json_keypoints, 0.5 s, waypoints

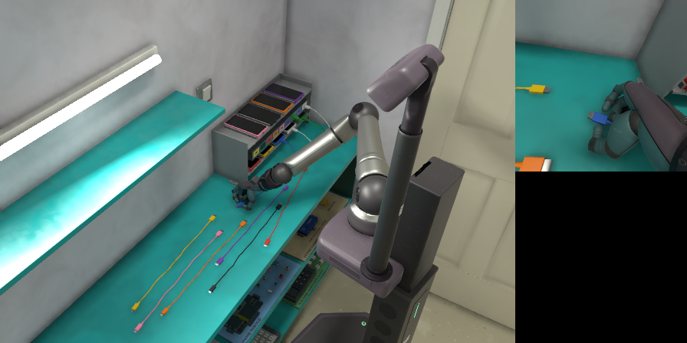R 572 58 796, 4 44 -90, 100 -9 0, 14, tips 18 26 106, 17 68 107, 7 44 75, -10 40 66, -21 39 59. Base. Camera -438 1069 2165, 52 -57 -64, -73 -68 1
{"arm": {"points": [566.6, 5.5, 903.9, 554.5, 59.4, 796.0, 588.8, 56.3, 796.1], "thumb": [17.9, 26.1, 105.9], "index": [17.4, 67.5, 107.4], "middle": [6.5, 43.7, 74.5], "ring": [-9.7, 39.9, 66.0], "little": [-21.5, 38.8, 59.1]}, "base": [0.0, 0.0, 0.000]}

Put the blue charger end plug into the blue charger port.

{"arm": {"points": [565.7, 4.5, 901.5, 561.6, 58.2, 793.8, 581.5, 56.2, 793.9], "thumb": [18.3, 41.4, 100.7], "index": [19.4, 51.2, 101.5], "middle": [6.6, 43.7, 68.7], "ring": [-9.7, 40.1, 60.2], "little": [-20.0, 39.3, 54.6]}, "base": [-0.1, 0.2, 0.000]}
